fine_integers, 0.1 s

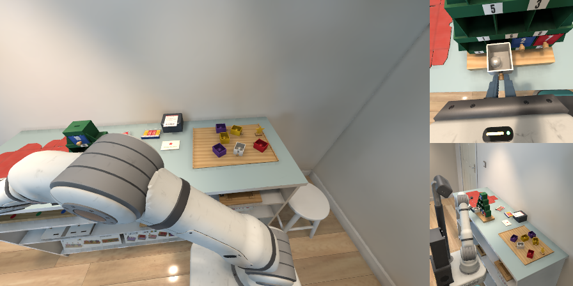R 329 601 84, 56 3 -83, 5 -100 0, 11. Base. Camera 5 142 584, 72 -7 -69, -9 -100 0
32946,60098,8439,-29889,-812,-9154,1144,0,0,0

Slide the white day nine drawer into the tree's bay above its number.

33246,60137,8415,-29958,-857,-9229,37,5,3,1
